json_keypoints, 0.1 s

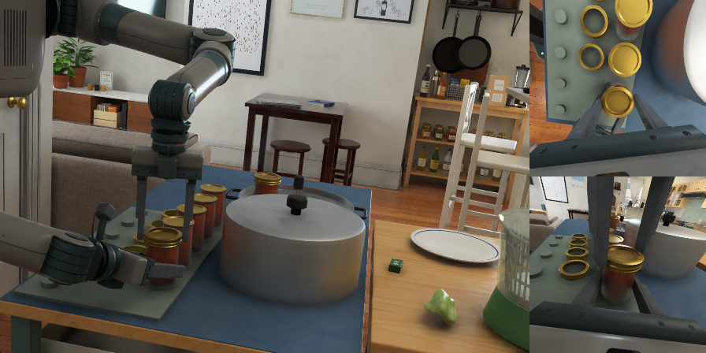R 646 14 42, -5 94 -34, 100 5 0, 65. L 647 7 111, 0 0 -100, 76 65 0, 73. Base. Camera 1390 -833 535, -51 82 -25, 83 55 10
{"right": {"points": [651.7, -98.2, 83.3, 603.7, 12.1, 42.0, 688.2, 16.4, 41.8]}, "left": {"points": [646.5, 7.6, 230.9, 682.3, 37.7, 110.9, 610.9, -22.7, 110.9]}, "base": [0.0, 0.0, 0.000]}

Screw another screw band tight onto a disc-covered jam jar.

{"right": {"points": [651.7, -97.7, 83.1, 607.6, 12.8, 41.8, 684.0, 16.8, 41.7]}, "left": {"points": [647.1, 7.1, 229.9, 686.5, 40.6, 109.9, 607.5, -26.2, 109.9]}, "base": [0.1, 0.0, 0.000]}
